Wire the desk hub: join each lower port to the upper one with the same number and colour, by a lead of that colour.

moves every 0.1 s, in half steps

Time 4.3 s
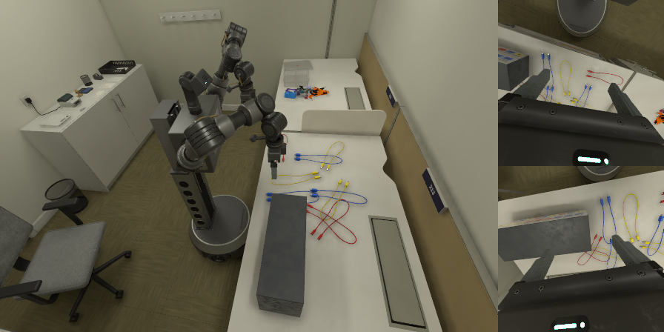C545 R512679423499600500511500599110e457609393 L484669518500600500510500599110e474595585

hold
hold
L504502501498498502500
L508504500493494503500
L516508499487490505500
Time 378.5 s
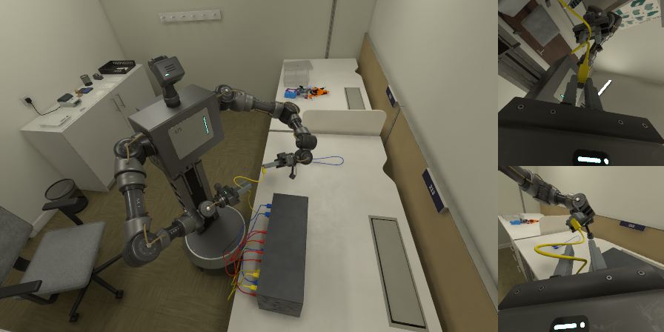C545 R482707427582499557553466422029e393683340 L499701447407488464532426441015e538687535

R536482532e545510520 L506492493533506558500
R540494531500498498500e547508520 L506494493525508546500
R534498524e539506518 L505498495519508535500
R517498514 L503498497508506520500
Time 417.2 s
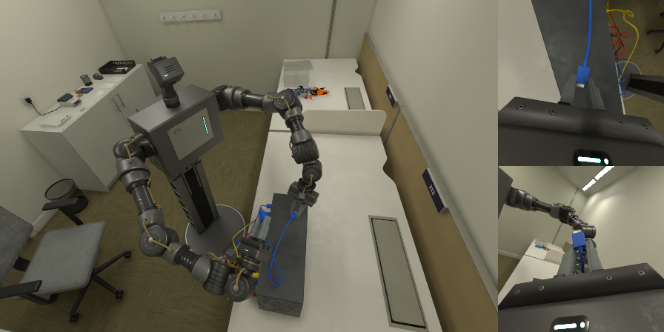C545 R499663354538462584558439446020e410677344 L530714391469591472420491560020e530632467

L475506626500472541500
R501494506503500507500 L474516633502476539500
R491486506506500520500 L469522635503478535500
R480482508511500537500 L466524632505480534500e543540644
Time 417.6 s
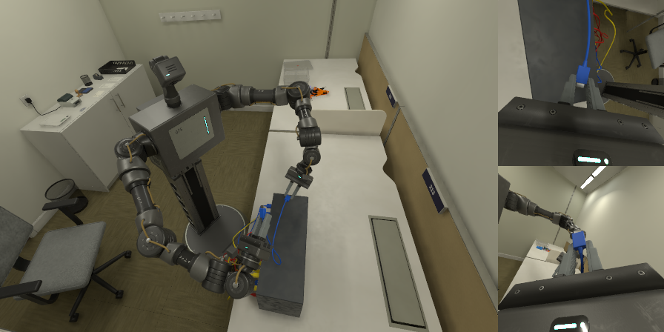C545 R499662356541464584563445445020e408676343 L525717416454582466416471546020e544638496

R475482513514502552500 L464524631506480532500
R474488525513502564500 L466524634507480532500
R476500538512502570500 L467526636507480532500
R477516550505502573500 L466526634507482532500
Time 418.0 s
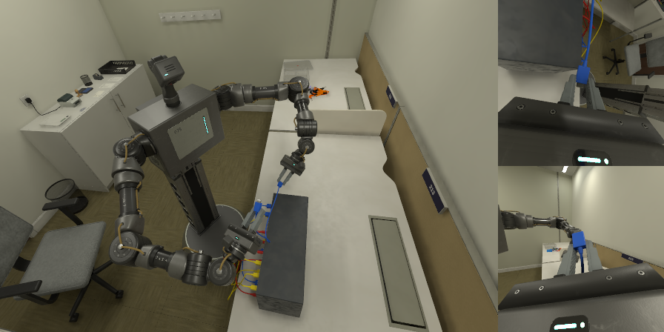C545 R495660360553474581577475441020e391672335 L519721438444574463418455535020e548646523

R478532557499502573500 L464526633508484530500
R475548562493504572500 L464524631508486528500
R473560570489506569500 L462522631511486527500
R474572576484510566500 L462522633511486527500
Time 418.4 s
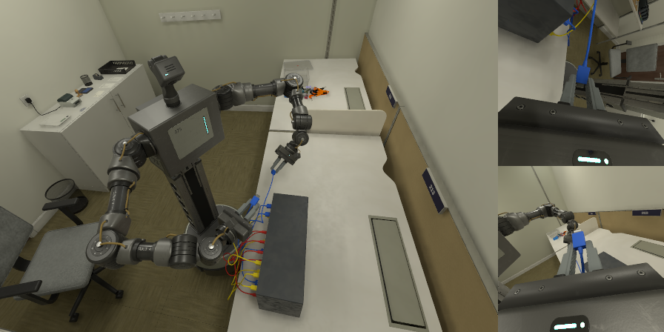C545 R491668372561504579578512439020e380662331 L512726463435564460425438523020e545652548

R477580581479514561500 L460520633511488527500e459508608
R479590579474520554500 L460520633511488527500e458502600
R481598578471524549500 L458518632513490525500
R483600572470530543500 L456518630513490523500
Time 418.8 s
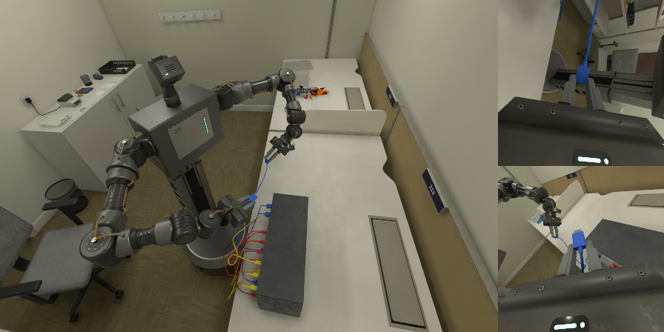C545 R487685387562539568562528427020e379656330 L504730489428555458435425512020e536653568

R483602570469536538500 L454516629513492523500
R486604565471542531500 L452516631514492521500
R491604560470546524500 L452514631514494519500
R495606552472548519500 L453512627515496517500
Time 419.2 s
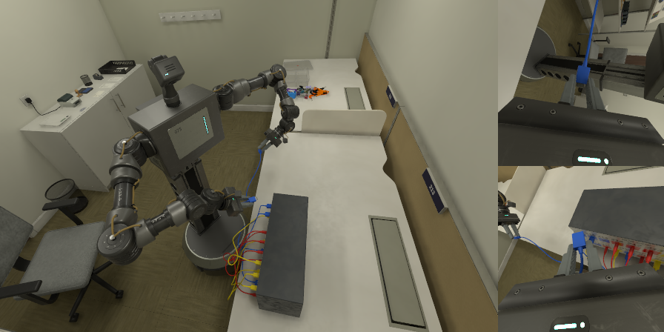C545 R484705400565564541535523409020e390658332 L495733514423548459446416502020e525653584

R496606546472552515500 L454510619513496517500
R498606536474554507500 L460510604509498514500
R502600527477554501500 L469508577506498509500
R505596517480548498500 L481504551505500505500
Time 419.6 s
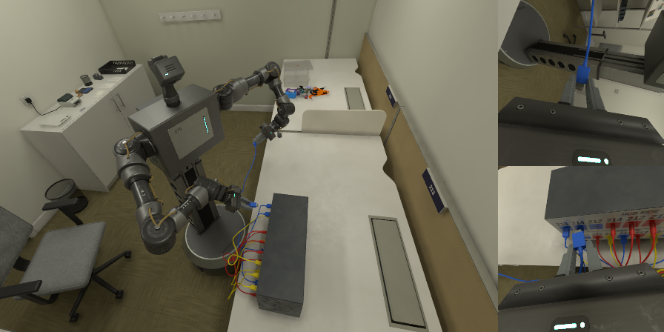C545 R483727408569572503497507400020e414665343 L487735535419543460455411494020e517651592

R510600508485540495500e606546588 L490502527
R515604499487530495500 L496502509
R513602495492518498500 L498500500
R509592494
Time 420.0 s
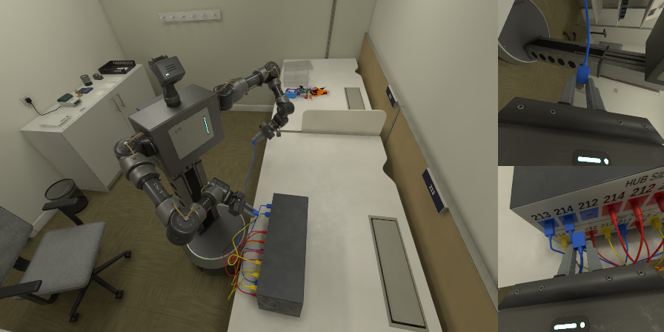C545 R486747409570570485480499402020e427676355 L486735538419543460455411493020e516651593

R511584494e487516495
R518582502e508510512
R524586513
R528580522
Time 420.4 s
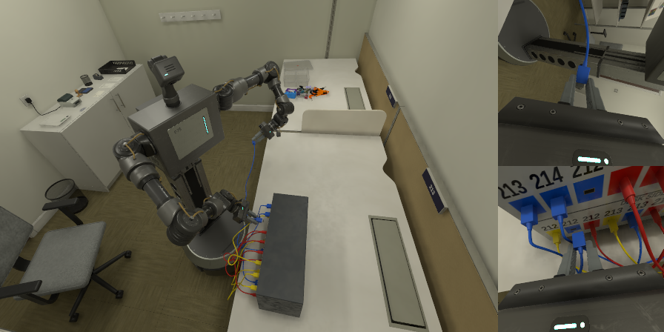C545 R489763410570570485479499402020e428679358 L486735537419544460455411493020e516651593

R530574523
R527562516
R523546507e507530526
R512526502e498522512
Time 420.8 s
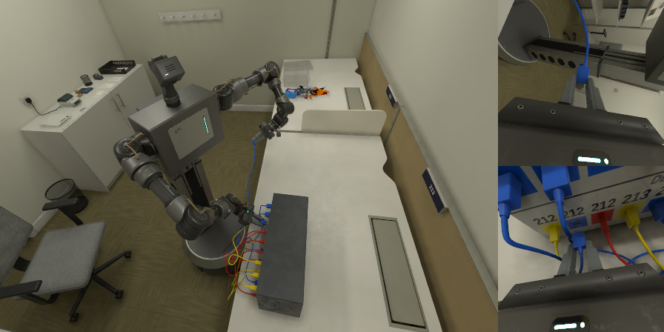C545 R493773413570570485480500402020e432685366 L486735537419543460455411493020e516651593

hold
R500500498
hold
hold
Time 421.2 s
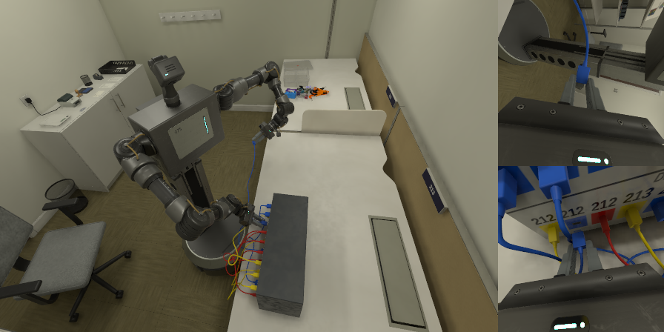C545 R494774413570570485480500402020e432686366 L486735537419543460455411493020e516651593

R500500500
hold
L500502500
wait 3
R504500499
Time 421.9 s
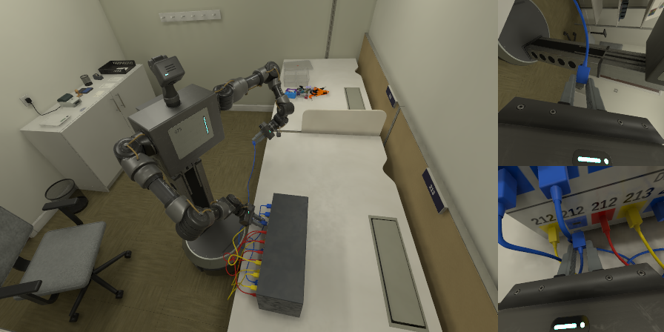C545 R494774413570570485480500402020e432686366 L486735537419543460455411494020e516651593

R513502497
R524502495500502498500
R528500496
R528500496
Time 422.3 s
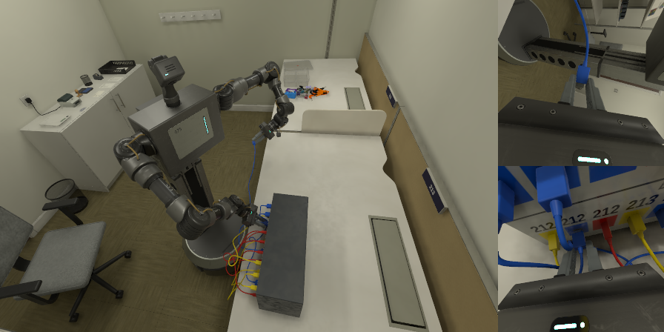C545 R498775412571569485479500402020e432687367 L486735537419543460455411493020e516651593

R524500495
R524500495
R526500495 L502500498
R528500494
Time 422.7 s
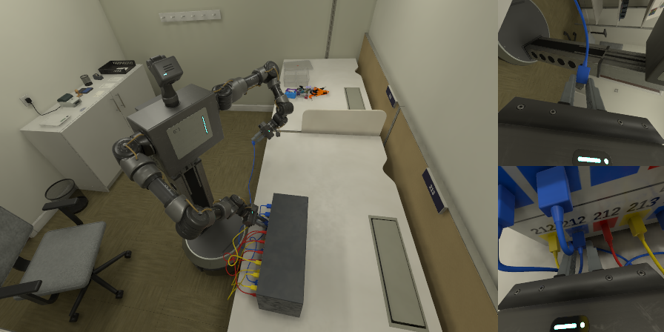C545 R498774412570570485479500402020e432687367 L485735537419544460455411494020e516651593

R528500494500500498500
R530500494
hold
R532500494
hold
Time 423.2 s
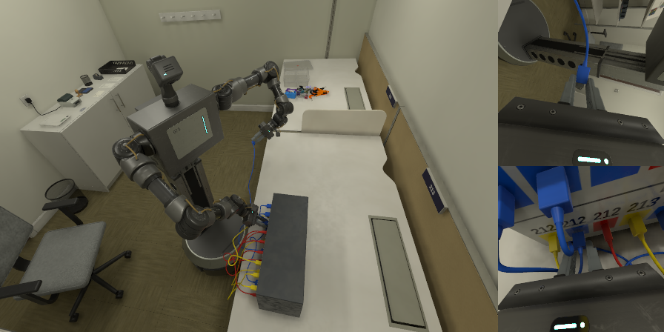C545 R498774412570570485479500402020e432687367 L485735537419544460455411494020e516651593

R532500493
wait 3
R537500491499500496500
R539500492
hold
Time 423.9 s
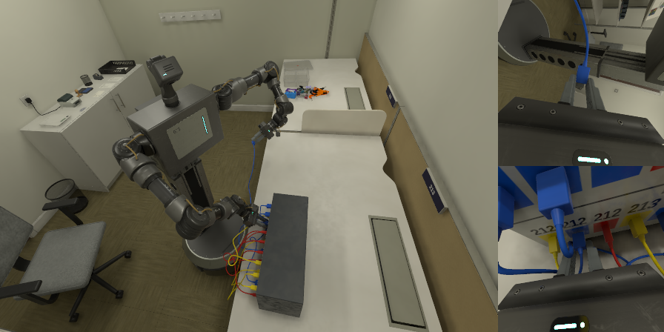C545 R499775412570570485480500402020e432687367 L485735537419544460455411494020e516651593

R537500491
R539500492
hold
hold
R540498492
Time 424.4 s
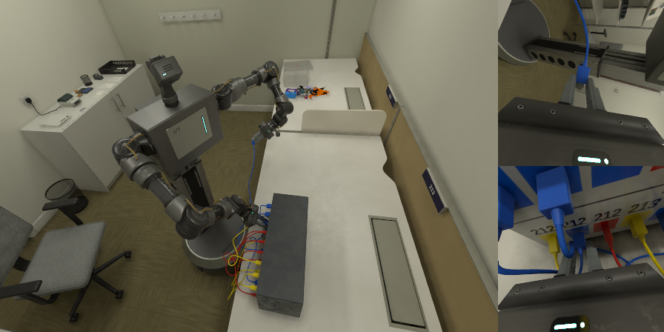C545 R499775412570570485480500402020e432687367 L485735537419544460455411494020e516651593

hold
hold
hold
R535498491
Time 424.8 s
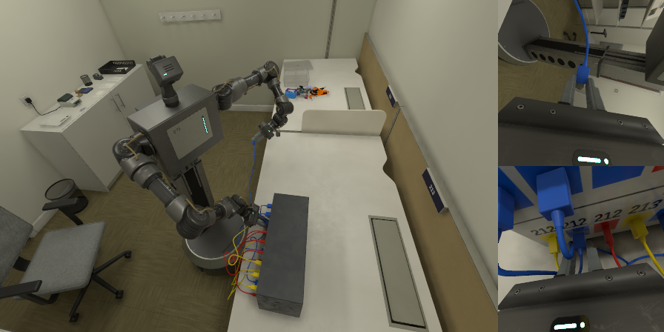C545 R500775412569570485479500402020e432687367 L485735537419544460455411494020e516651593

hold
hold
hold
R535500489499500494500
R537504489
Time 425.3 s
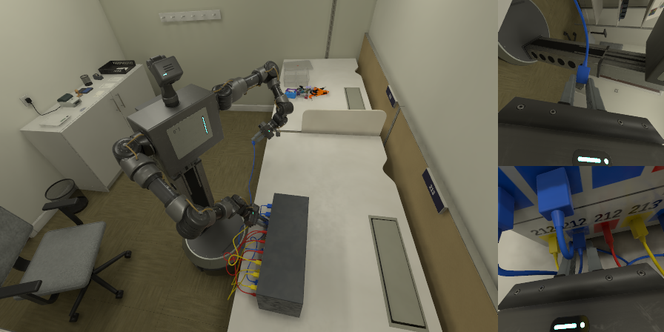C545 R500775412570570485480500402020e432687367 L485735537419544460455411494020e516651593

R537506487
R537508487
R537510489
R537512489
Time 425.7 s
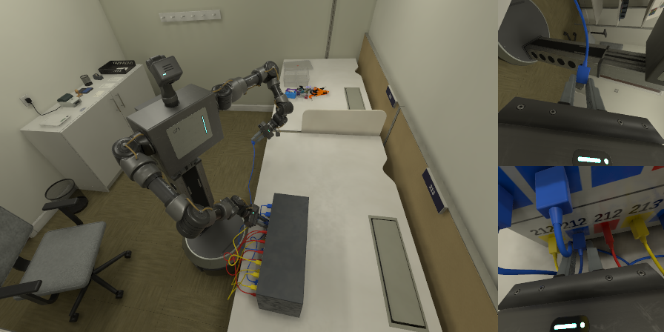C545 R500775412571569486480500402021e433687368 L485735538419544460455411494020e516651593

hold
R528504492
R529502490
R531502490
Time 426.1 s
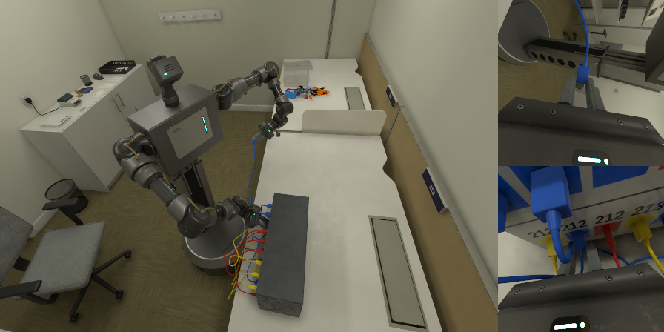C545 R502776411571569485480500402020e433688369 L485735537419544460455411494020e516651593

hold
hold
R505504497500500498514e493508496
R503502497e483516492
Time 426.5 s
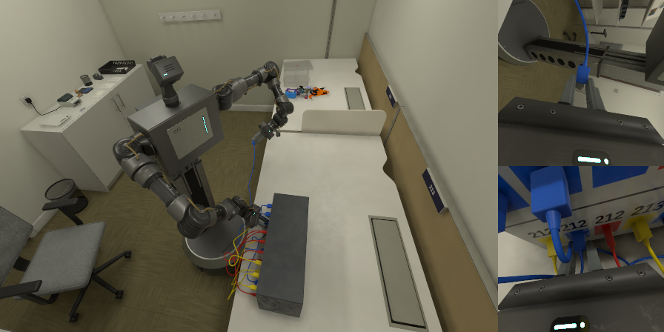C545 R502776411572568485479500402022e433688368 L486735537419544460455411493020e516651593

Re487514495
hold
R496498499498500500500
R496500499 L498500500
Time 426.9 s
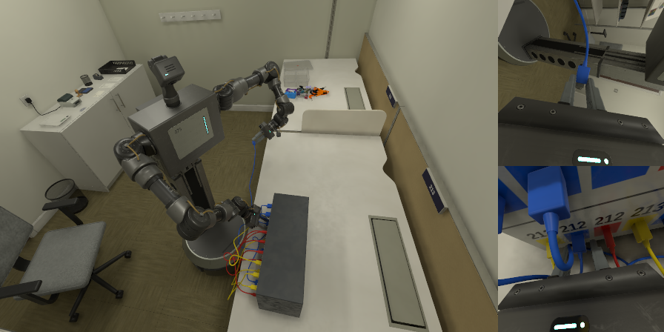C545 R502776411572568485480500402034e431690368 L486735537419544460455411493020e516651593

hold
hold
hold
hold
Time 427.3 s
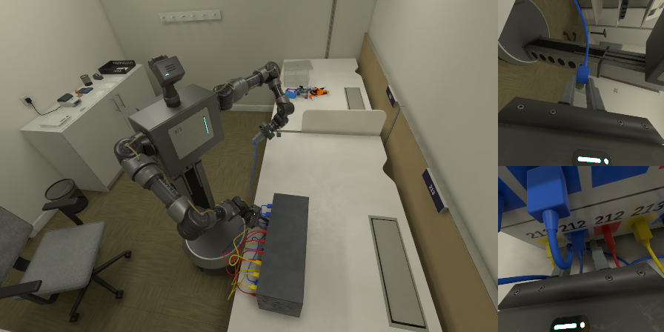C545 R502776411572568485480500402034e431690368 L486735537419543460455411493020e516651593

hold
hold
hold
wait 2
R481480502 L498492481499500506500
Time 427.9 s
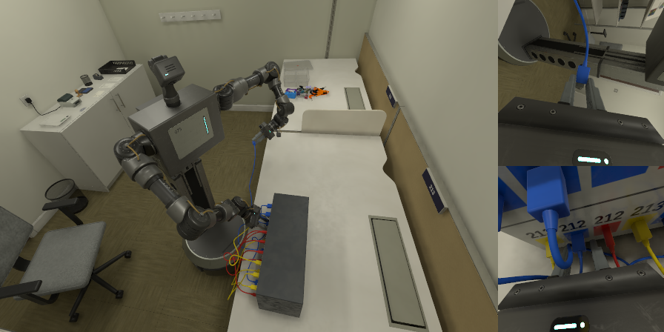C545 R502776411572568485479500402034e431690368 L486735537419543460455411494020e516651593

R460460506 L499486459495498515500
R436430511 L498478430492498527500
R423414514 L498472414490496537500
R419400516 L498466405490498545500
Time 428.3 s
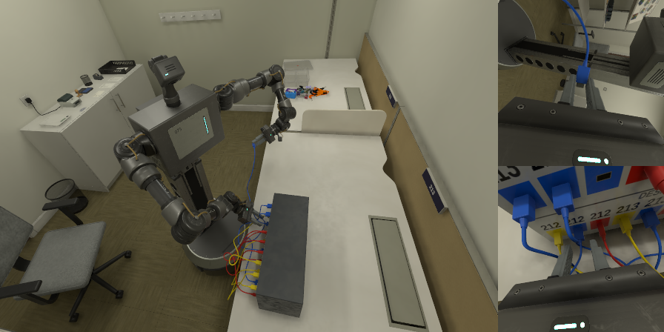C545 R491765413571568485479500402034e427685361 L486731526414529458470405497020e524654585

R423398516500498500500 L501464408492498549500
R450406516495482497500 L503464409497502554500
R481420514489462496500 L505464411501504555500
R521428515483444492500 L507462411504508558500
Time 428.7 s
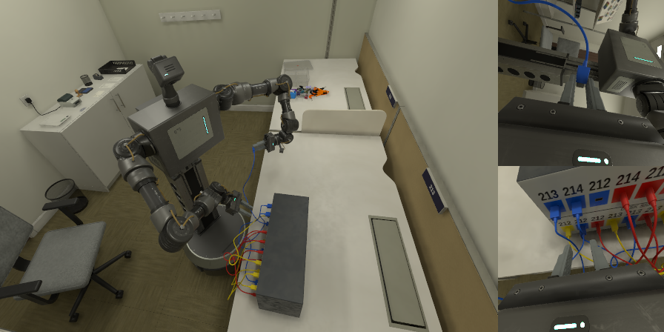C545 R481749416573567489486498401034e421680353 L486725510409501458499400500020e533663570

R546434516480436490500e503410468 L514464417506510557500
R556428516481432484500e483430466 L513464419510512557500
R550418515483432482500e476432466 L513462419515512556500
R539406517486432479500e478420469 L514462417519514555500
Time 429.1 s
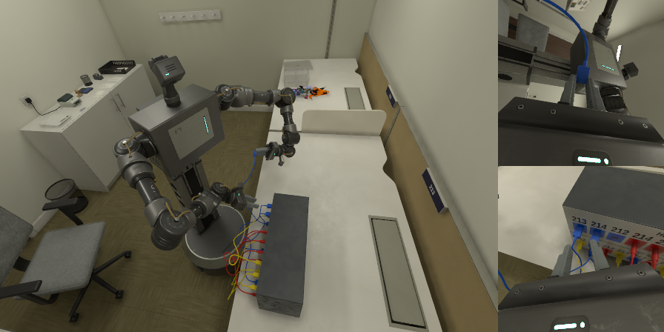C545 R490734419578561516532484407034e421664347 L489718492413465465540409492020e535678559

R528398520488434477500e474418470 L519462420523516554500
R512390523493436476500 L525464421526516551500
R495382525499438477500 L528462418528516551500
R473380529505442478500 L528460414529514547500
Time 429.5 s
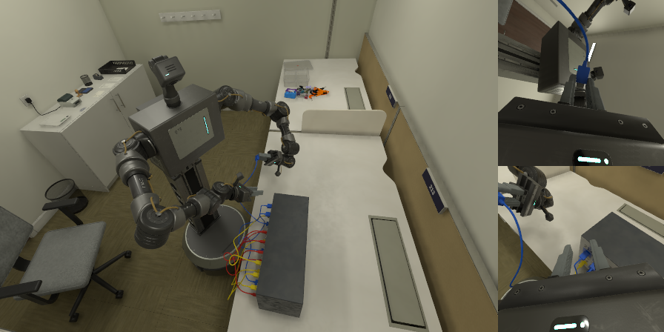C545 R493713423573551545564472429034e414648341 L493710477425442467566430472020e526698555

R460384534508446479500e455440480 L529460412531514547500
R472414547512454484500e483466492 L532460415530512541500e413604457
R494452558513464488500e516494510 L533464421527510536500
R518492561509478494500 L532470435521506527500
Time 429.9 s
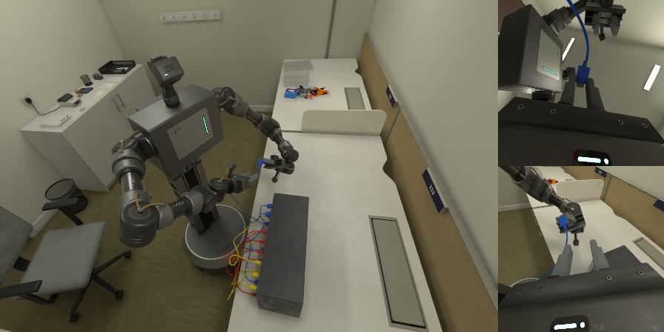C545 R488696430562540567579467447034e411641339 L498703462438431462578454457020e511718547

R528512551 L525480450514502519500
R524514534 L515488468508500510500
hold
L498498498502500500500
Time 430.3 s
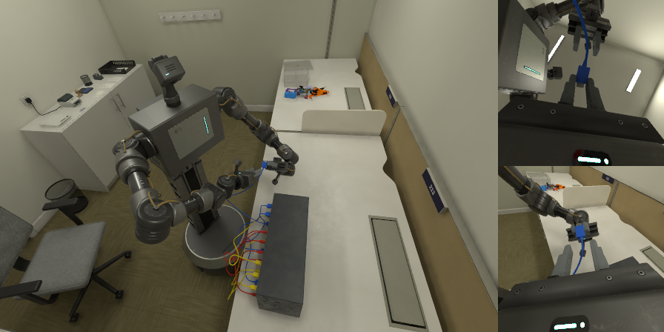C545 R492698438558537573581468452034e417644343 L502700453446428457581468452020e505724541

hold
hold
hold
R511510515
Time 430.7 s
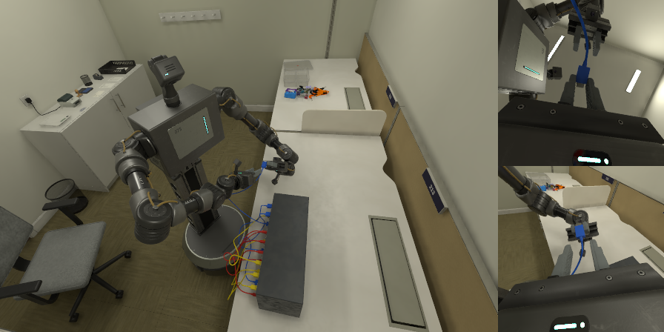C545 R492698438558537572581467452034e417644343 L502700454446428456581468452020e504724541

R522518529502500500500
R532524540
R532524540
R529522537e542512531
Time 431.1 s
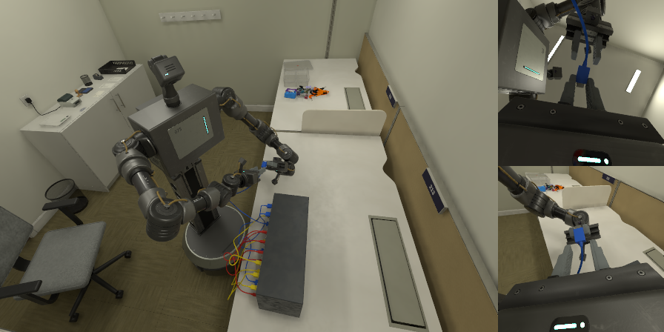C545 R497702445558537573581468451034e424649347 L502700454446428456581468452020e504724541

R522516529e535508528
R513508517e521502517
Re505508505
R500500500
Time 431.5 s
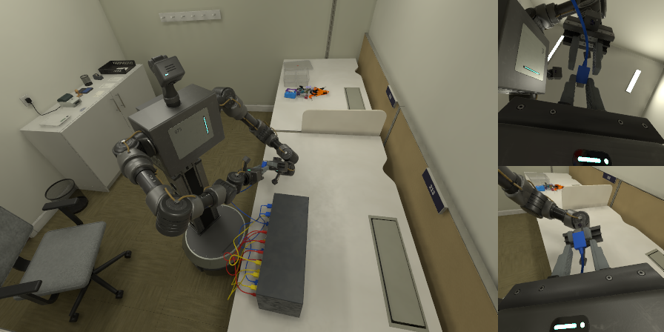C545 R501704449558537573581468451034e429650351 L502700454446428456581468452020e504724541

hold
hold
R500500500500500502466
hold
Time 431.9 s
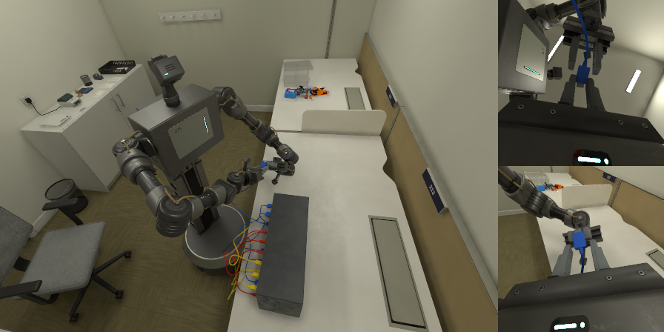C545 R501704449558537573582469451033e429650351 L502700454446428456581468452020e505724541

hold
hold
hold
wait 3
L500500500500500500515
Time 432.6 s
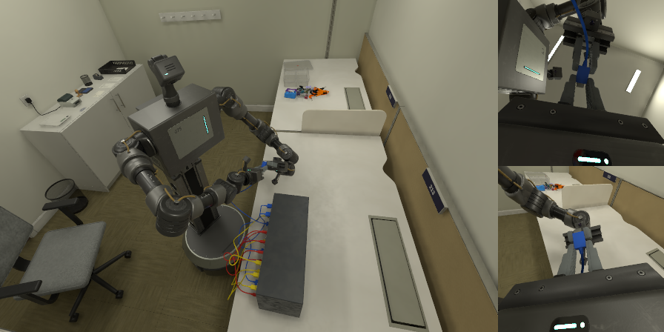C545 R501704449558537573582469451020e429650351 L502700454446428456581468452020e505724541

hold
hold
hold
L502502502
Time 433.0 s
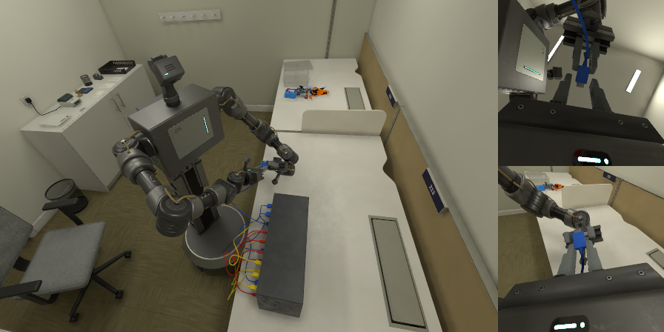C545 R501704449558537573582469451020e429650351 L502700454446428456581468452035e505724541

L505508505
L509512506
L510516508
R502510502498506502500 L516520512
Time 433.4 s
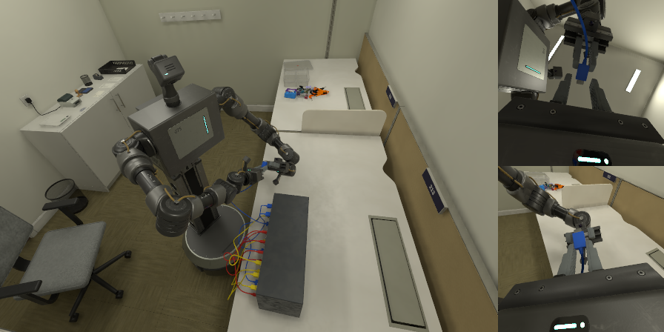C545 R501704449558537573582469451020e429650351 L504702455446428456581468452035e507722542

R505528505493514503500 L517524516
R509550506488526508500 L519522516501498496500
R512566501483540511500 L516514514502494490500
R509572488483552513500e535530536 L514502511503492484500
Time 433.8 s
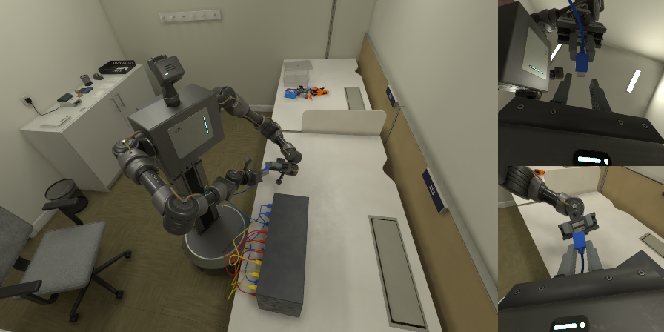C545 R503714449568546557572468439020e432654354 L507706458444431454581465453035e512717544

R501572474485560513500e534536540 L509488508503488478500
R495564458491564512500e524542532 L509476508503486478500
R486558442498566512500e513544523 L507470506503486478500
R479550426504566511500 L507466508504486480500
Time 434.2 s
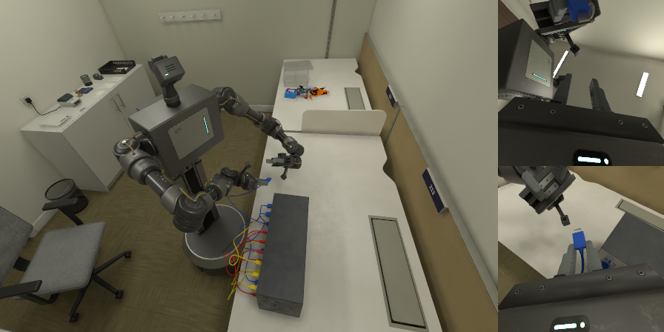C545 R502725442580554527548469418020e437662360 L509702459440439449580456459035e513716549

R472542412508562510500 L507464508502486480500
R467536403512558511500 L507462508502484482500
R463532394518556510500 L508460510499484484500
R460528391522552511500 L508462510501486486500
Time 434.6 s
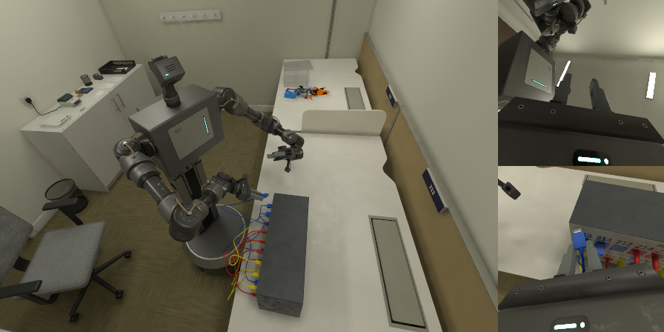C545 R495733422581559497511481403020e431671357 L510694461438448441577445467035e510715555

R457526387524550511500 L508464510501486488500
R461528396526544514500 L506466509500488490500
R472530412526540514500 L506468509500490492500
R488542440522530513500 L508472510499492494500
